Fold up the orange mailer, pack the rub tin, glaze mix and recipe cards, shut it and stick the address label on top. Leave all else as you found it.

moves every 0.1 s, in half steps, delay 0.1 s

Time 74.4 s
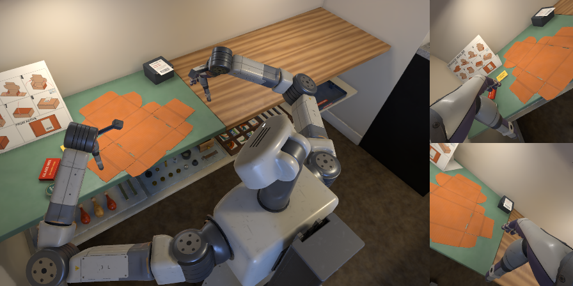C550 R491700481500600500443500582096t515488623i521606624m504606625r487607622l472604602e582684465 L407702401500600500557500418096t515512623i521394624m504394625r487393622l472396602e407698312

hold
R500494500 L500494500
R500480500e500482500 L500480500e500482500
R500464500e500464500 L500464500e500464500
R500454500e500454500 L502452499e500454500
R502450499e500452500 L502450499e499454503
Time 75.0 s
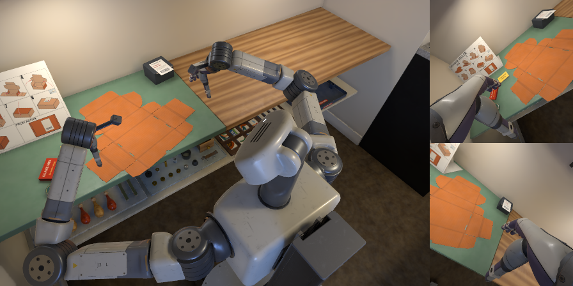C550 R491695481500600500443500582096t515488623i521606624m504606625r487607622l472604602e582680465 L407696401500600500557500418096t515512623i521394624m504394625r487393622l472396602e407694312

R500454500e500456500 L500456500e500456500
R500466500e503462501 L498468501e499460496
Re503480501 L498484501e499478496
R500498500 L500496500
hold
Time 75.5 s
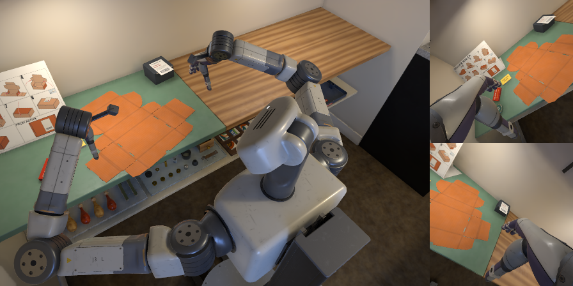C550 R491687481500600500443500582096t515488623i521606624m504606625r487607622l472604602e582670465 L407688401500600500557500418096t515512623i521394624m504394625r487393622l472396602e407684312

hold
hold
hold
B508500500
B523500500
B538500500
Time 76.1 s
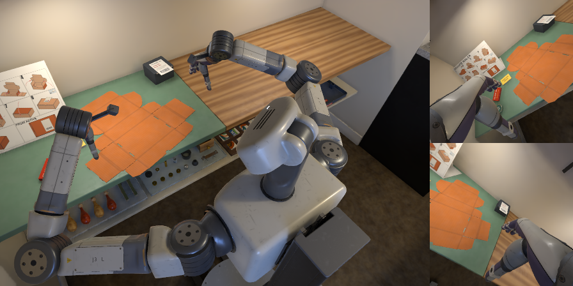C550 R491686482500600500443500582096t515488623i521606624m504606625r487607622l472604602e582670466 L407688401500600500557500418096t515512623i521394624m504394625r487393622l472396602e407684312

B543499500
B538499500
B525500500
hold
hold
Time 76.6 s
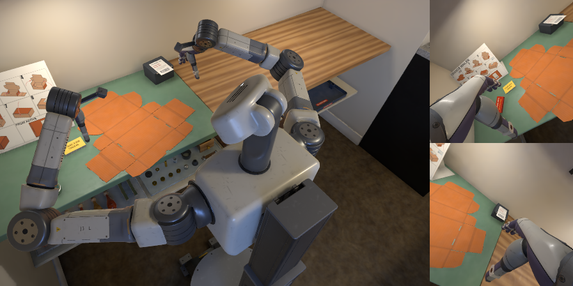C550 R479688500501600499443501582096t515488623i521606624m504606625r487607622l472604602e571670482 L395689419501600499557499418096t515512623i521394624m504394625r487393622l472396602e396684328

hold
hold
hold
hold
hold
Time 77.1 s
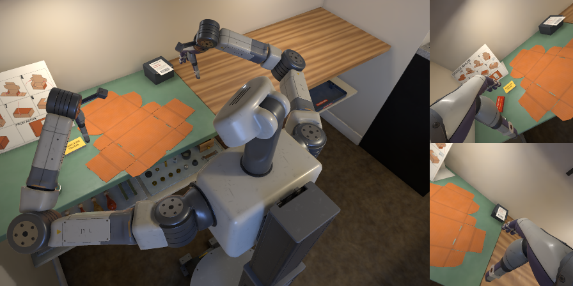C550 R480687498500600500443500582096t515488623i521606624m504606625r487607622l472604602e571670482 L396688417500600500557500418096t515512623i521394624m504394625r487393622l472396602e396684328

hold
hold
R496504498497500502500
R488508489493500507500
R480512477485500513500e503508501
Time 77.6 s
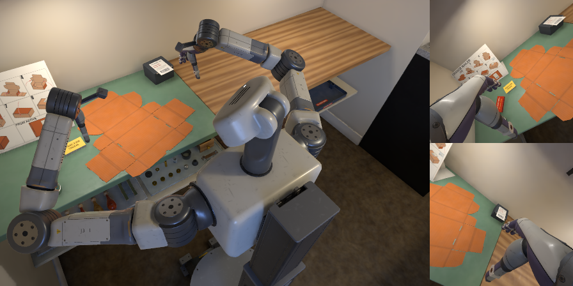C550 R480687498499600499443500582096t515488623i521606624m504606625r487607622l472604602e571671482 L396688417500600500557500418096t515512623i521394624m504394625r487393622l472396602e396684328

R474516465476500519500e503506501
R467518455470502523500e506512501
R461518442461504529500e503514501
R455516431449508532500e510516500
R453510421440510533500e510518500
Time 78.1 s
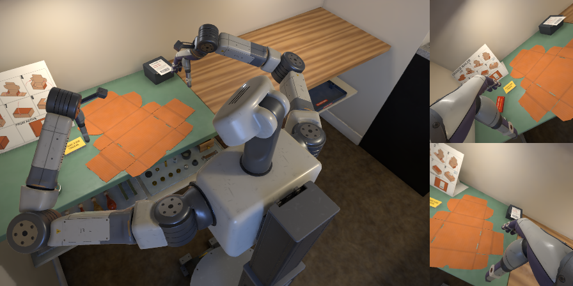C550 R471691486481595476443509582096t515488623i521606624m504606625r487607622l472604602e572673482 L396688417500600500557500418096t515512623i521394624m504394625r487393622l472396602e396684328

R453500413429512534500e506524501
R456488407419516534500e510528500
R459474407406520533500e512532499
R463462414395524528500e509532499
R468448425385526523500e513532498
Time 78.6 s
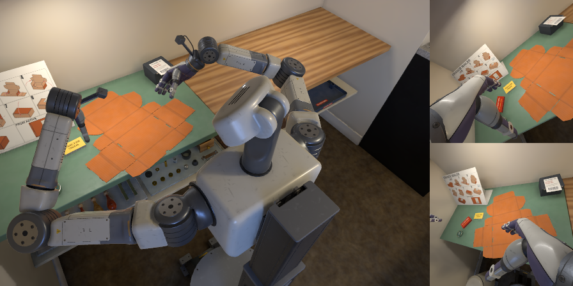C550 R458688461451550429446546570096t515488623i521606624m504606625r487607622l472604602e574680482 L396688417500600500557500418096t515512623i521394624m504394625r487393622l472396602e396684328

R473440443375528515500e508534497
R477436467366528509500e512534497
R484442494359528502500e511538495
R487454521354528495500e513540494
R490472543349528492500e513538494
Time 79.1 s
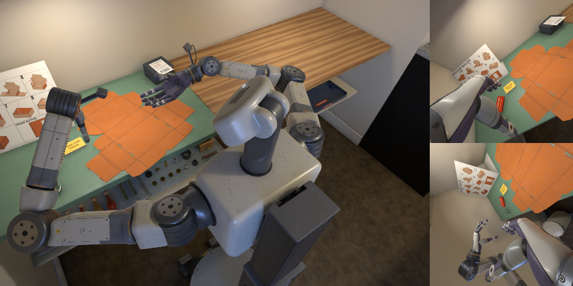C550 R450669449430458442449586500096t515488623i521606624m504606625r487607622l472604602e577688481 L396688417500600500557500418096t515512623i521394624m504394625r487393622l472396602e396684328

R491494557347526488500e510536493
R492520563348522487500
R489544558350520486500
R486562543356520487500
R484576526361520488500e476540490
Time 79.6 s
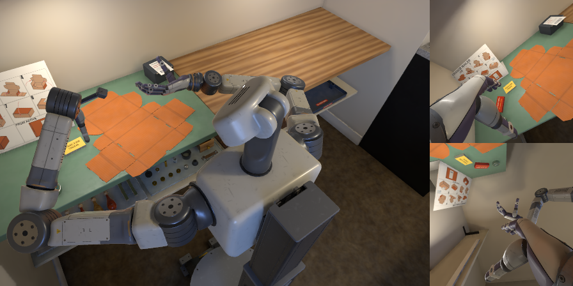C550 R447669467420452537446528421096t515488623i521606624m504606625r487607622l472604602e579697479 L396688417500600500557500418096t515512623i521394624m504394625r487393622l472396602e396684328

R484584508372518490500e472542488
R486590493381518489500e472542488
R491592480390518488500e468540485
R497592471396520486500e470538484
R502588464406520487500e474534484
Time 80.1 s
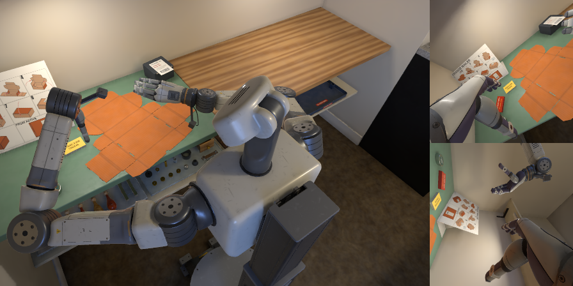C550 R444695470429529564432449448096t515488623i521606624m504606625r487607622l472604602e572708476 L396688417500600500557500418096t515512623i521394624m504394625r487393622l472396602e396684328

R506582459415520485500e477532484
R510574457427520485500e478528486
R512564458437520485500e482524488
R513554462448518487500e485520489
R512544465458514488500e486516490
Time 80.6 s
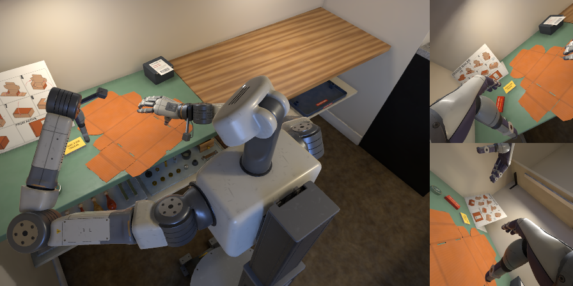C550 R446718458446577535420441507096t515488623i521606624m504606625r487607622l472604602e566717472 L396688417500600500557500418096t515512623i521394624m504394625r487393622l472396602e396684328

R510534472468510488500e490512492
R508524480477508491500e491508494
R507514488487506495500
R503508493
hold
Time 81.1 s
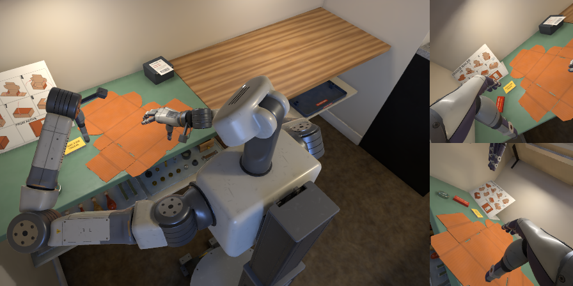C550 R449727451456588517417453530096t515488623i521606624m504606625r487607622l472604602e563720470 L396688417500600500557500418096t515512623i521394624m504394625r487393622l472396602e396684328

R500500500500500500500
hold
hold
R501518502 L494514516504502502500
R500544500 L484534537508506504500
R498564501 L476552557513510505500
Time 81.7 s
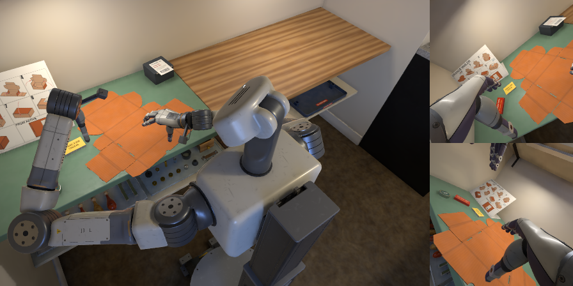C550 R449729450456588516417453530096t515488623i521606624m504606625r487607622l472604602e564721470 L395690419499600502556502417096t515512623i521394624m504394625r487393622l472396602e396685328

R498574501 L471562568516512506500
R500568500e518526483 L472564570517512508500
R500556500 L472564570517510508500
R500546500 L471564571518512509500
R499542498 L471566571518512509500
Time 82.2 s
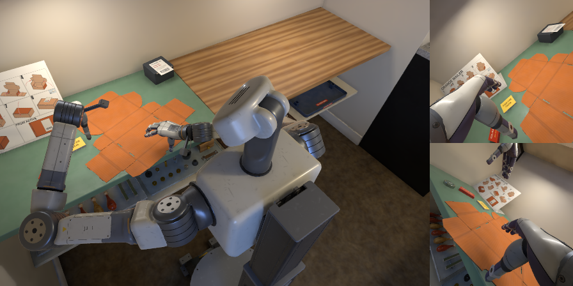C550 R449746451456588516417453530096t515488623i521606624m504606625r487607622l472604602e568728465 L387706438494599516547517413096t515512623i521394624m504394625r487393622l472396602e397694332

R500530500 L471566571518512509500
R500512500 L471564568517510508500
L471566568517510508500
L472566570518512509500
L471566568518512509500e515530536
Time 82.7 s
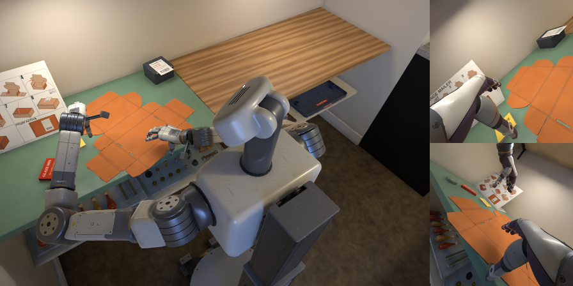C550 R449751450456588516417453530096t515488623i521606624m504606625r487607622l472604602e569731463 L380723457490594531536533413096t515512623i521394624m504394625r487393622l472396602e400704339

L470566566518512509500
L472566565517510508500
L476566560514510507500
L479558548512508507500
L482548534508504504500
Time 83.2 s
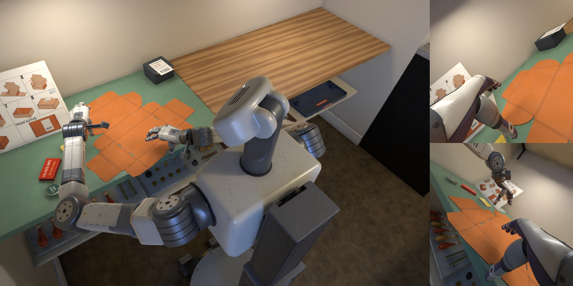C550 R449751450456588516417453530096t515488623i521606624m504606625r487607622l472604602e569731463 L373740474488588545524547415096t515512623i521394624m504394625r487393622l472396602e405711351

L489546522
L491546516503500501500
L495534511
hold
L500502500
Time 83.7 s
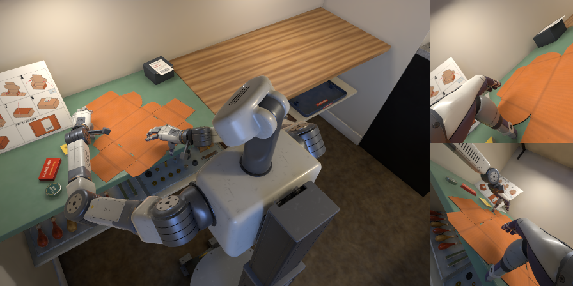C550 R449751450456588516417453530096t515488623i521606624m504606625r487607622l472604602e569731463 L370750479488587548522550416096t515513623i521394624m504394625r487393622l472396602e409715359

hold
hold
R495498503 L505502504
R488496511 L514500507
R483496514 L522500511
R482500512 L522500511t501500500
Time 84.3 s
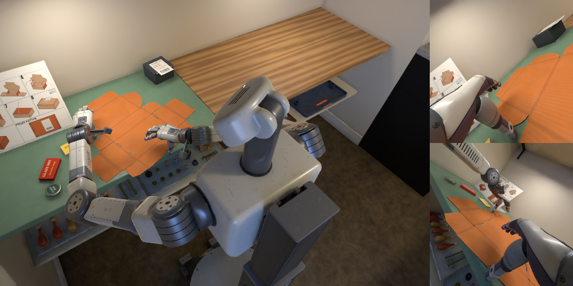C550 R448751452456588516417453530096t515488623i521606624m504606625r487607622l472604602e568731463 L372750480487587548523550416096t514512623i521394624m504394625r487393622l472396602e409715359

R482502512 L523500509
R482502512 L522502507
R498502501500498500500 L527502501500504500500
R517502486500494500500 L535504491497508499500
R534506472500492500500e533500502 L543504478496512501500t504503499e489498469
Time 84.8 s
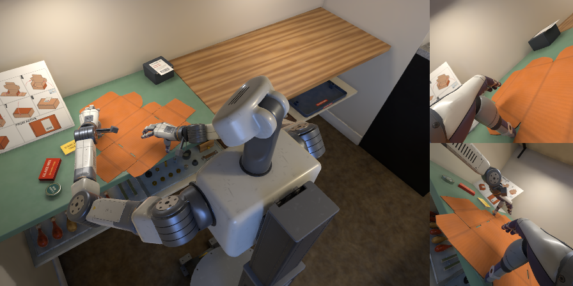C550 R445751453456588516417453529096t515486623i521606624m504606625r487607622l472604602e565730463 L378750481488587548521550416096t512510624i521394624m504394625r487393622l472396602e410717359

R544512465500492500500e540504499 L549504469494512499500
R549510462500492500500t501502501e545506496 L556502464496512498500t505505499
R554506458500492500500e548506496 L560504464496512498500t505505499
R556502457500492500500e550504495 L562504463496512498500t506506499
R557502456498492501500e550504492 L565504461496512498500
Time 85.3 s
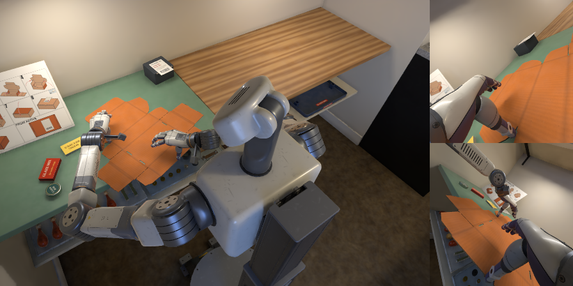C550 R458752443455588513415453523096t515487623i521606624m504606625r487607622l472604602e576731463 L393751473493589545511546412096t513510623i521394624m504394625r487393622l472396602e408718349

R559502459498492501500t501503501e553498493 L566504458496514498500t507505498
R561502466500492500500e559494494 L566504455496512498500
R566500479500492500500e565484497 L567504449494512499500
R568500493500492500500t501505502e575474500 L565504443496512498500t508504499
R564500509500492500500e575462504 L559504445496512498500t509504499
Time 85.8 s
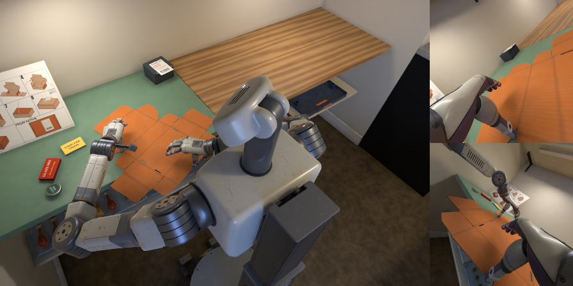C550 R474753435454588509413453517096t515486622i521606624m504606625r487607622l472604602e591730462 L410751460499591542500542409096t514513622i521394624m504394625r487393622l472396602e406718337

R556500522500492500500e571452505 L554504448496512498500t509503500
R541500540501492502500t500506502e561446507 L547504456494512499500
R529500553501492502500 L539504461494512499500
R521500563500492500500t500507502 L537506465496512498500t506501500
R515500568500492500500 L538504467496512498500t506499500
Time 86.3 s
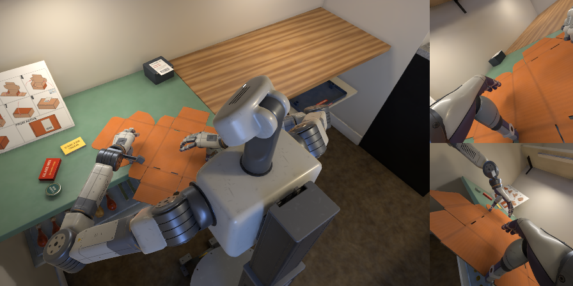C550 R487753443454588506412453510096t515487623i521606624m504606625r487607622l472604602e608717463 L423752448503592538490538408096t517516622i521394624m504394625r487393622l472396602e405715327

R510500571500492500500 L542504469496512498500t505498501
R506500573498492501500 L545504470496512498500
R502500574498492501500 L550508473496512501500t505497501
R496498573500494500500 L549514476496512501500t505497501
R490496570500494500500 L551514480497512499500t504497501
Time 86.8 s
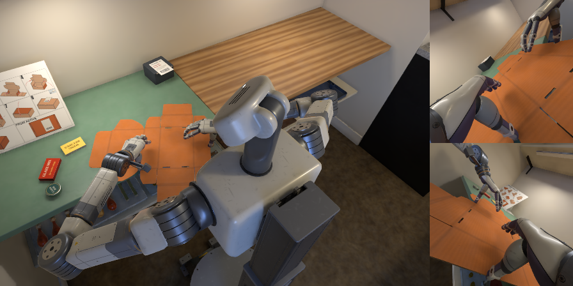C550 R489753462454589502412453504096t515490623i521606624m504606625r487607622l472604602e612703468 L435753439507594534478534409096t516514622i521394624m504394625r487393622l472396602e404713322

R486494565500492500500t502502501 L551512482496510498500
R482492563500492500500t501499500 L550506488497510499500
R481492561500492500500t499498499 L548502492497512502500t497500500
R481498557500494500500t496497499 L544502494496512501500t496500500
R478500556503494501500t489500500 L540502499496512501500t496500500
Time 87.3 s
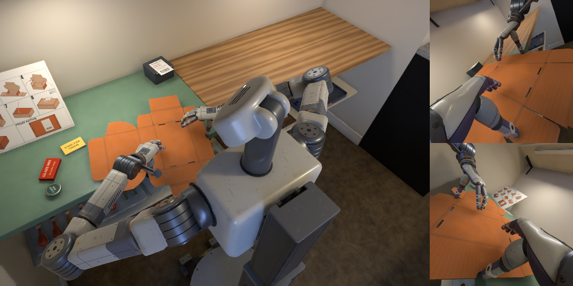C550 R485751477453588498412453498096t529487622i521606624m504606625r487607622l472604602e602683477 L449755435510595529468531410096t518512623i521394624m504394625r487393622l472396602e405715323

R476502553503492501500t484503502 L537504501496512501500t497500500
R478504539502488499500t484504501 L534504504497514502500t498500500
R485502520t496501500 L522502500498510501500
hold
Rt502499500 Lt501499500
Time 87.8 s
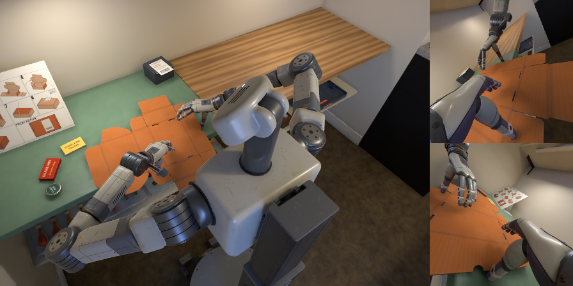C550 R480751487454589496412453493096t512488623i521606624m504606625r487607622l472604602e589672481 L456755434511596525459527413096t513513623i521394624m504394625r487393622l472396602e406717327

R502500499 L503500501
Lt502500500
Rt501500500
Le506512498
Lt502499500e518534495
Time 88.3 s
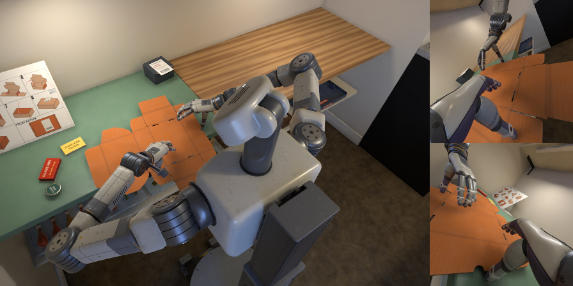C550 R480751487454589496412453493096t515488623i521606624m504606625r487607622l472604602e588672481 L457755434511596525459528413096t514512623i521394624m504394625r487393622l472396602e406717327

Le530550491
Le536554492
Le540556495
Lt501499500e544558497
Lt501498500e548556499
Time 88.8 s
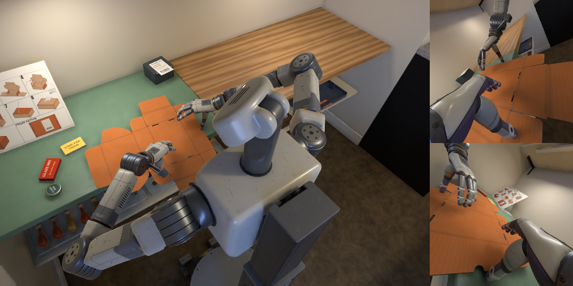C550 R480751487454589496412453493096t515488623i521606624m504606625r487607622l472604602e588673481 L457755434512596525459528413096t516512623i521394624m504394625r487393622l472396602e413729326

Lt500497501e553556503
Le538538503
Lt499497501
hold
hold
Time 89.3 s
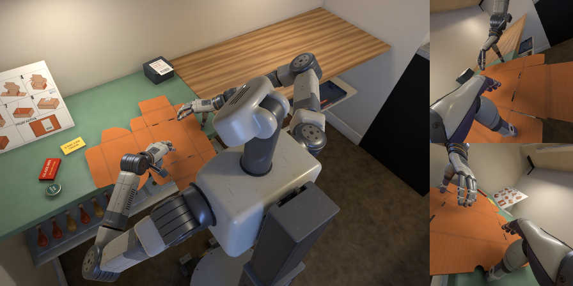C550 R480751487454589496412453493096t515488623i521606624m504606625r487607622l472604602e588673481 L457755434511596525459528413096t516509623i521394624m504394625r487393622l472396602e423739326

hold
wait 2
Re509514499
Re516528499 Lt499499500
R500502500e521530498
Re517530496 Le501500502
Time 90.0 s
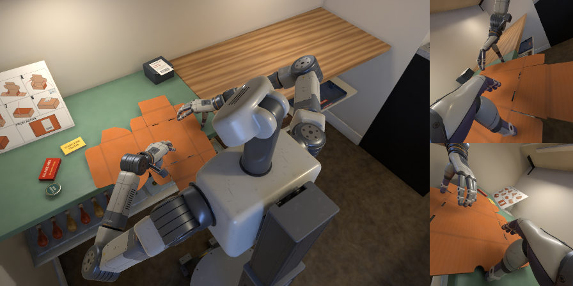C550 R480751487454589496412454493096t515488623i521606624m504606625r487607622l472604602e590675480 L457755434511596525459528413096t516508623i521394624m504394625r487393622l472396602e423739326

Re514530495
Re514530495
hold
Re515526494
Rt500499500
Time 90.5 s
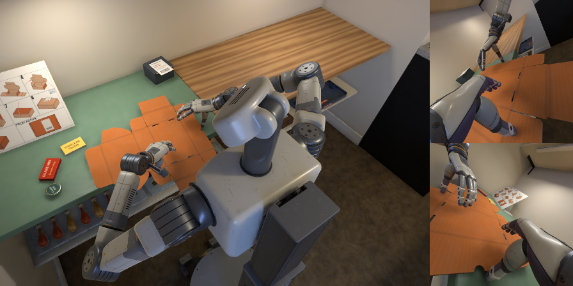C550 R480751487454589496412454493096t515488623i521606624m504606625r487607622l472604602e594681479 L457755434511596525459528413096t515508623i521394624m504394625r487393622l472396602e423740326

Re513530494
hold
Re514530493
Re512534492
Re513534491
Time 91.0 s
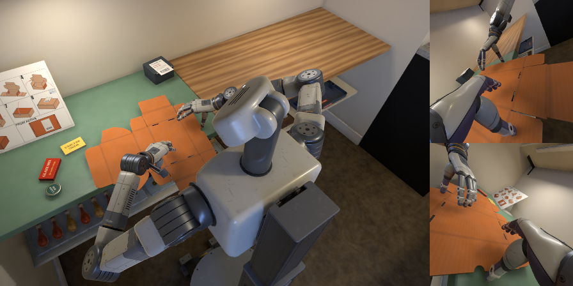C550 R480751487454589496412454493096t515488623i521606624m504606625r487607622l472604602e597688478 L457755434511596525459528413096t515508623i521394624m504394625r487393622l472396602e423739326

Re510534490 Lt501500500
Re512534489
Re509536489
R507502495501500497500 L500488500
R514502488502502492500 L500470500
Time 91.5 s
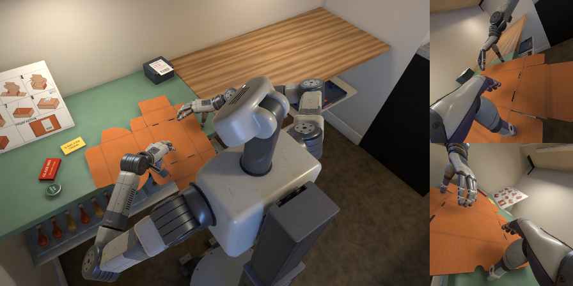C550 R480751486454589496412454493096t515488623i521606624m504606625r487607622l472604602e599696476 L457755434511596525459527413096t516508623i521394624m504394625r487393622l472396602e423739326

R508504480500504486500 L499462491497498495500
R498508475501506480500 L497464478495498489500t499502500
R487510477501502477500 L492476460491494480500t499504500
R480510485501498477500 L491494444486492473500
R476514490501498473500e415430514 L492504435484492470500
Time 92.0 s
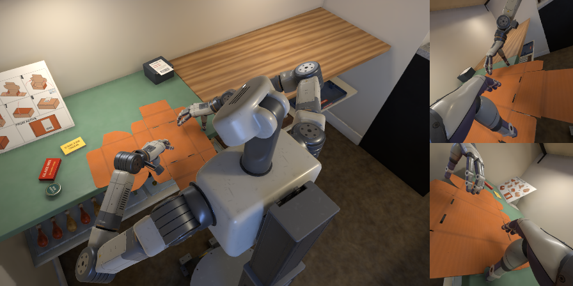C550 R481753481468595498405468495096t515488623i521606624m504606625r487607622l472604602e593681480 L456747428521596521465527410096t515511623i521394624m504394625r487393622l472396602e420736324

R478516493502496467500e411428508 L491506434483492468500
R484518494502496464500e416442501 L490504432482490466500
R488516496504496466500t501502501e427462496 L491504434482490466500e506474431
R491512501503494476500 L491504434481492469500
R495504506502492489500 L491504434481492469500
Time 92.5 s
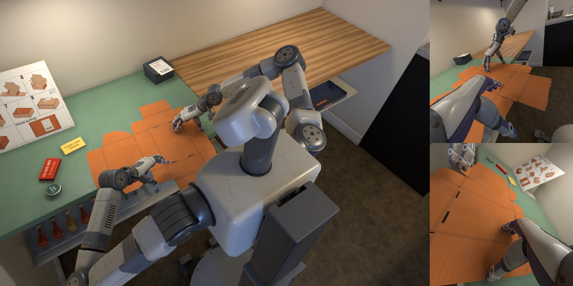C550 R477757480497600500400497491096t515487623i521606624m504606625r487607622l472604602e572666481 L455748410547588509480521404096t515512623i521394624m504394625r487393622l472396602e420730305

R498508511501490497500 L490506436483490468500
R496508515499488498500t500499500 L490506436483490468500
R495508513499486498500 L489504435483492468500
R495508511499488498500 L489504435483492468500
R498508508 L489504437481492469500
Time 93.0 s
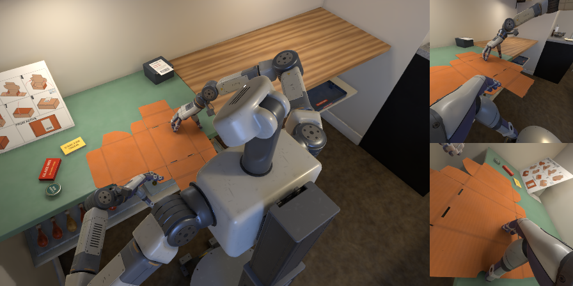C550 R476757482498600500402498480096t515487623i521606624m505605625r487607622l472604602e572671482 L454748391570571502493510401096t515512623i521394624m504394625r487393622l472396602e423719287

Rm498502501 L489504442483492471500
L495502460488494479500
L499502484
hold
hold
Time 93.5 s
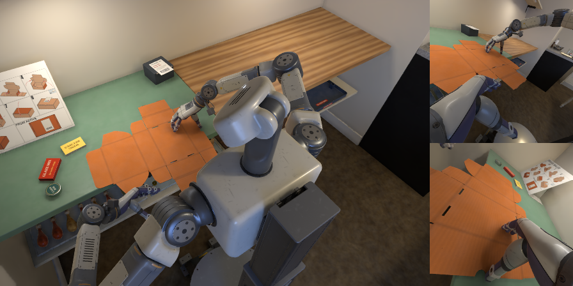C550 R476757483498600500402498479096t515488623i521606624m504607625r487607622l472604602e572673482 L453748381582558500500500400096t515512623i521394624m504394625r487393622l472396602e428714277

hold
R499508503501500497500m498500500
L497502502
hold
hold
hold
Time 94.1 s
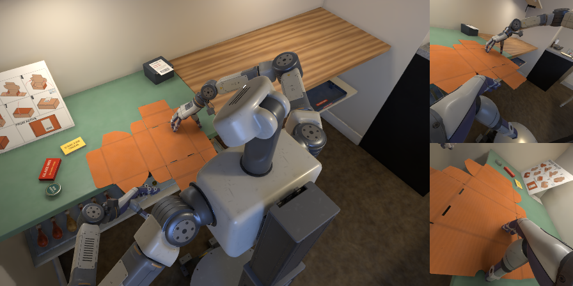C550 R475757483498600500402498478096t515487623i521606624m504607625r487607622l472604602e572673482 L452748381582558500499500400096t515512623i521394624m504394625r487393622l472396602e428715277

R509496499500506500500 L499516498502490489500
R517488496499512503500m498500501 L499530496504482478500
R516492492499516506500 L503538493504478473500
R511504488499516503500m501500500 L505536494504476473500
R499512488501508497500 L504538495505474472500
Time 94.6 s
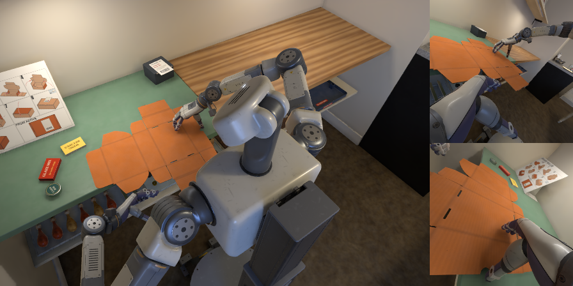C550 R478756482496600500401496487096t515488623i521606624m502607626r487607622l472604602e574669482 L453754380589544512513502401096t515512623i521394624m504394625r487393622l472396602e436721275

R487512492501502494500 L501538497506474474500
R489508495501500494500 L500538500506476474500
L502536503506476474500
Rm501501500 L502538511506476474500
R500508500m501501500 L497538521506476474500
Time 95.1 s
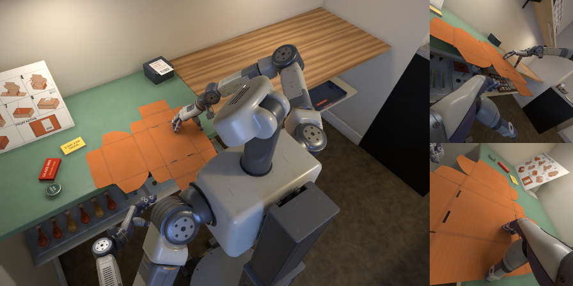C550 R477757480498600501401498490096t515488623i521606624m503606625r487607622l472604602e570665481 L454763381591520535536502407096t515512623i521394624m504394625r487393622l472396602e453731273

Rm501501500 L488536540509476474500
L479532558511478478500
Rm501502500 L468520577509486484500
L459508589505492489500
L456500585504494492500e465534570
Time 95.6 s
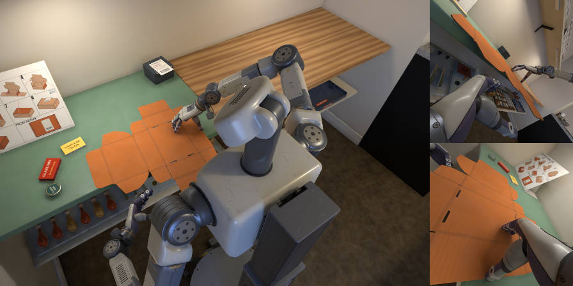C550 R477757481498600501401498490096t515488623i521606624m504606625r487607622l472604602e570665481 L448769396586499551551500414096t515512623i521394624m504394625r487393622l472396602e463745285

Rm501502501 L462500569504496495500
L478500539501498497500
Rm500502501 L493500514
hold
hold
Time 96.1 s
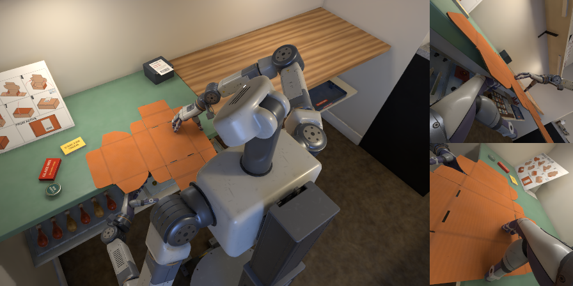C550 R477757481497600501401498490096t515488623i521606624m504606626r487607622l472604602e570665481 L442769408585495553553500415096t515512623i521394624m504394625r487393622l472396602e457751297

Rm500502500
hold
R502508499t500516501i500489501m500489500r500488500l500491505 L497486499
R504508499 L493458497499502503500
R507508500t500514500i500487500m500488500r500489500l501491504 L497434502496508508500
R509508499t500514501i500489500m500487501r500488500l501490503 L505424514492514513500
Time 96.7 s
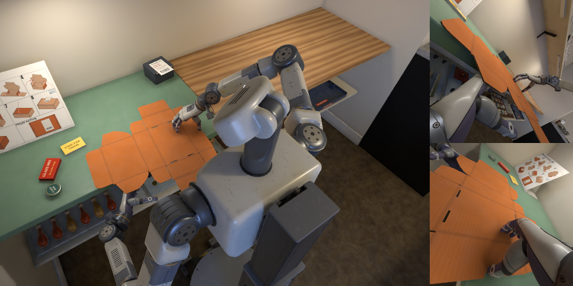C550 R477757481498600501401498489084t515499624i521595625m504601625r488596622l472596606e570665481 L441763408585496552552500415096t515512623i521394624m504394625r487393622l472396602e455750295

R510508500t500502500i500488500m500487500r500488500l500492502 L511426534488516518500
R510510500i500487500m500487500r500488500l500484501 L515436550483516521500
R512514499i500487500m500488500r500488500l500486501 L513450566482512524500e401454536
R513516501i500487500m500488500r500488500l500488500 L504462577484508526500i502498500
R514518500i501487500m500488500r500488500l500488500 L497472584483504528500i503497499
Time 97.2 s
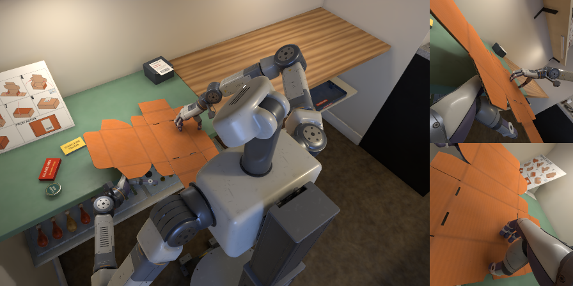C550 R478756481496600501401496490067t515502624i520584625m504584625r488577622l473576609e572665481 L444748419590519540541496409096t515512623i519396625m504394625r487393622l472396602e435739297

R516520499i501488500m500488500r500488500l500490500 L496478587484502530500
R516522499i501488500m500488500r500495500l500495500 L499482583485502532500i504495499
R516522499i501489500m500488500r500495500l500497500 L499484580485500535500
R517522496497494499500i501489500m500495500l500499500 L500486575485498535500i503495498
R520518494495488511500t500504501i501495501m500501500r500500499l500501500 L501488569488498535500i503496499
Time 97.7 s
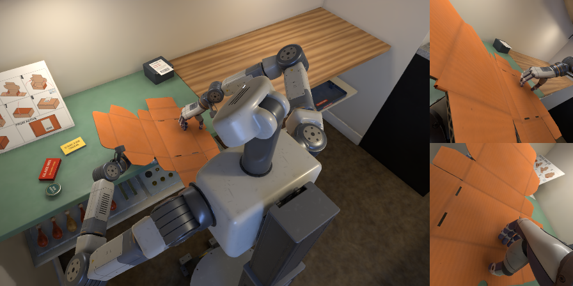C550 R480755481496600501401496490050t515502624i520570625m504565625r488564622l472565609e574665481 L443744440581548533541494409096t515512623i521395624m504394625r487393622l472396602e417731317

R522514493494486519500t501522499i501496499m500497498r500500499l500501500 L506492554490498531500i502497499
R521508495492484524500t502539494i500490497m500491497l500500499 L512496535491496523500i501499500
R518506498493484529500t505550487i500482493m501486496l500499500 L514502520494496519500i499501501
R513504501494486533500t505542485i499480493m501489497r500499501l500499500 L513504515495496518500i498503501
R514500503493492536500t503523490i499485495m500494498 L515502514495496518500
